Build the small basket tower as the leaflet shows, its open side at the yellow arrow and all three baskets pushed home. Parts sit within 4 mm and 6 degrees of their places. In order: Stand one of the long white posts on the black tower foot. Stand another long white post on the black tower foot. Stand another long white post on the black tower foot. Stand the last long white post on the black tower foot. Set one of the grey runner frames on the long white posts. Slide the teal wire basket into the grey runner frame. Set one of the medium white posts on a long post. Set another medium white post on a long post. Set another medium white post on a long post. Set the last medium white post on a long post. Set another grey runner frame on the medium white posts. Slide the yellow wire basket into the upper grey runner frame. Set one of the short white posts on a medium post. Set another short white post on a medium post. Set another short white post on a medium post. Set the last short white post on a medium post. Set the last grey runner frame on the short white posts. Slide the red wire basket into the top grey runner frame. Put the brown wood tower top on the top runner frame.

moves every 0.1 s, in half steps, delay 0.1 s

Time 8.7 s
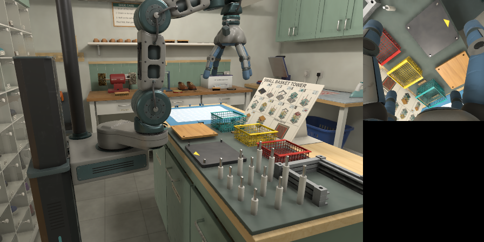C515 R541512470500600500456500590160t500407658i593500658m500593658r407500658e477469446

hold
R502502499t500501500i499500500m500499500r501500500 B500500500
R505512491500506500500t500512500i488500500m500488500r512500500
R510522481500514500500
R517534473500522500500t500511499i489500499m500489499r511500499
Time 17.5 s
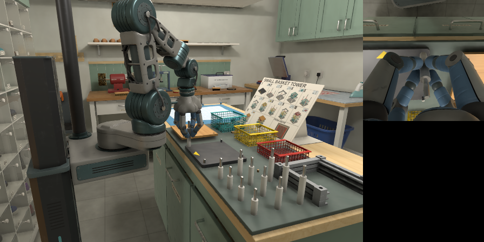C515 R506573487504600506546493589016t500485657i518500657m500520658r483500657e466470435

R500462500t500490500m500507499
R498440501m500501500e484500474
R502424499e481500474
R511420486e479502478
R528426472498500501500e477500488
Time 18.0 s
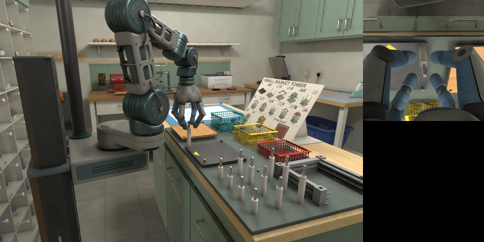C515 R506561487504600507546492589040t500471657i529500657m500530657r471500657e462470429

R549452450
R565480431497500503500
R575498424
R576504422
R575506421497502500500
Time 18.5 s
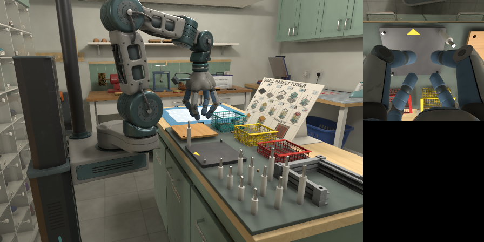C515 R519550474502600506546494589040t500471657i529500657m500530657r471500657e459470431

R575508421
R576512422496500501500
R576512422
R575512421
R575514421496502498500
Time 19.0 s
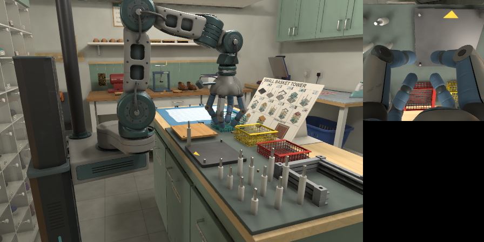C515 R539552453501600504546496589040t500471657i529500657m500530657r471500657e470469434

R573514422
R573516425496500501500e565522485
R567514430
R560514438
R550512451
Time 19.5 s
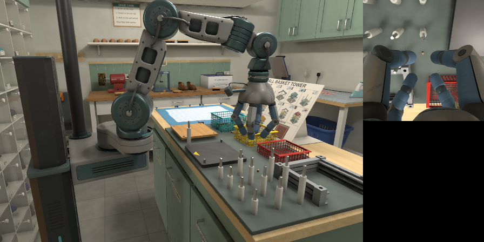C515 R557556432499600502546499589040t500471657i529500657m500530657r471500657e487474432

R540510460496500498500
R529506469
R520504481
R511504491
hold
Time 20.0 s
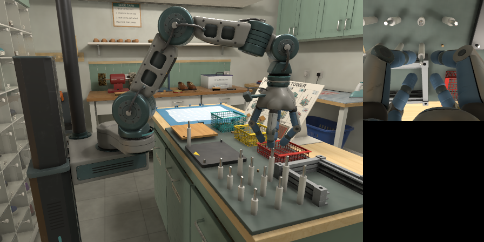C515 R567558422500600500546500589040t500471657i529500657m500530657r471500657e497478429

R500500500
hold
R500502500t500504500i496500500m500495500r504500500
R500522500
R500544500t500505500i496500500m500495500r504500500
R500554500t500505500i496500500m500495500r504500500
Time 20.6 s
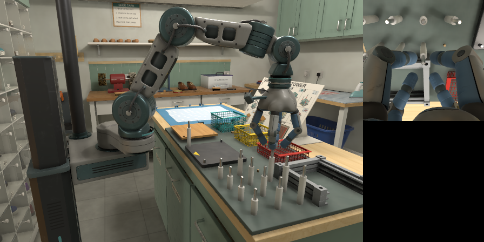C515 R567560422500600500546500589034t500473657i527500657m500527657r473500657e497479429

R500552500t500505500i496500500m500495500r504500500
R500542500t500505500i496500500m500495500r504500500
R500530500t500505500i496500500m500495500r504500500
R498516501t500505500i496500500m500495500r504500500
Rt500505500i496500500m500495500r504500500
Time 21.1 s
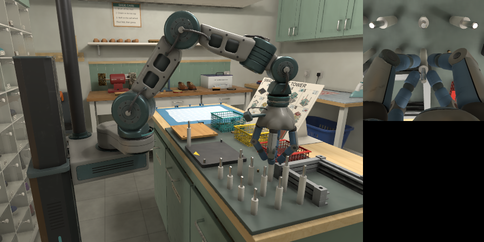C515 R568572422500600500546500589020t500481657i522500657m500520657r479500657e500481429

R500500500t500505500i496500500m500495500r505500500
Rt500505500i496500500m500495500r505500500
R500498500t500500499i496500500m500500499r505500500
R500488500t500499499i496500500m500500499r505500500
R500474500t500505498i496500498m500493497r504500498
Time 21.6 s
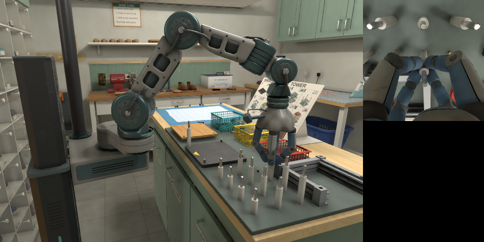C515 R567572422500600500546500589012t500485658i517500657m500517659r484500658e500481429

R500458500t500511496i489500494m500484493r511500494
R498452507t500515493i481500489m500478489r518500489
R488462536t500515492i480500488m500477487r520500488
R478474567
R470484589
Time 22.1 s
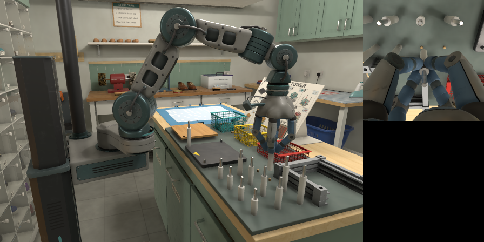C515 R566563425500600500546500589009t500487657i515500657m500515658r486500657e497478430

R469492598e474488529
R467498599
R466498597
R467498602
R469500601
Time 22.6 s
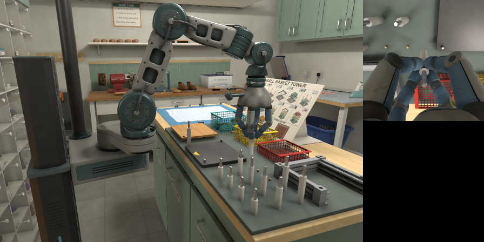C515 R558561450501600500546500589009t500487657i515500657m500515658r486500657e490474439

R466502597
R466502597503500500500
R467502599
R469500595
R471502585501500502500
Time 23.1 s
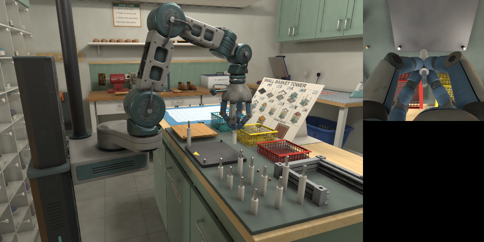C515 R549561477501600501546499589009t500487657i515500657m500515658r486500657e487472447

R475502577
R479502563
R482502551
R486500537
R490500526
